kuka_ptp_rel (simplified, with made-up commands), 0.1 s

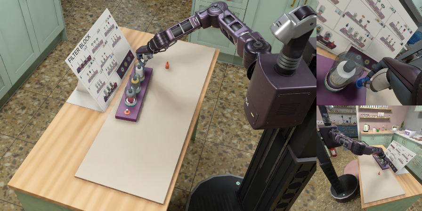R joints 80 83 -105 93 -133 50 -105, 438 -519 74, 0 0 -100, 74 -67 0, 0, tips 13 31 105, 14 45 106, 5 38 53, -9 36 47, -18 35 43. Torso joints 686. Base. Camera 562 749 1168, -11 -67 -74, -99 13 4

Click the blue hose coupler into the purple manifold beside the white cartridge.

PTP_REL {A1 -0.33, A2 -0.18, A3 -0.15, A4 -0.26, A5 -0.23, A6 -0.39, A7 0.34}
